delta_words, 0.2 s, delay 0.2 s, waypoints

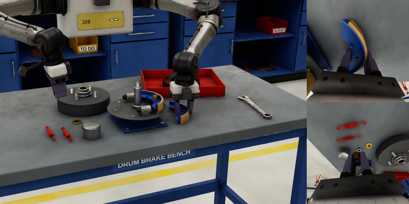R -295 542 1478, 13 99 6, -41 0 91, 17. L 118 658 1625, 0 100 0, 98 0 18, 36. Base. Camera 682, 1 36 93, 100 -1 0

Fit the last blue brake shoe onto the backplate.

R right 0 tipaway 0 close 16 L left 7 up 82 near 4 ccw 6 close 36 B500501500
